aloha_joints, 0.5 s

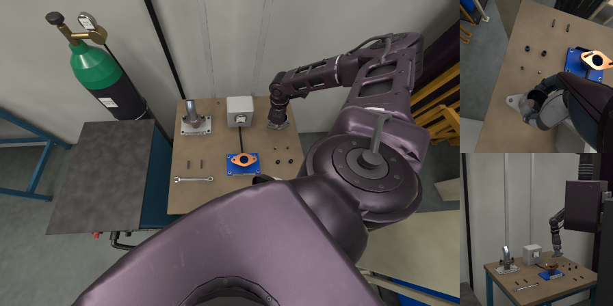R joints 77 72 -120 92 78 -57 -98, 352 -456 133, 25 -60 -76, -53 58 -62, 34, tips 13 18 104, 20 63 105, 3 65 106, -11 57 102, -23 72 92. Torso joints 897. Base. Head -32 66. Camera 101 -36 735, 35 -21 -91, -53 -85 0
[1.343, 1.252, -2.098, 1.600, 1.360, -1.002, -1.706, 0.42, 0.013, 0.018, 0.104, 0.020, 0.063, 0.105, 0.003, 0.065, 0.106, -0.011, 0.057, 0.102, -0.023, 0.072, 0.092, 0.897, 0.000, 0.000, 0.000, -0.560, 1.151]

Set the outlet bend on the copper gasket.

[1.375, 1.259, -2.034, 1.658, 1.428, -1.104, -1.339, 0.23, 0.018, 0.058, 0.084, 0.017, 0.036, 0.096, 0.004, 0.047, 0.100, -0.010, 0.053, 0.101, -0.023, 0.071, 0.093, 0.897, 0.000, 0.000, 0.000, -0.558, 1.150]
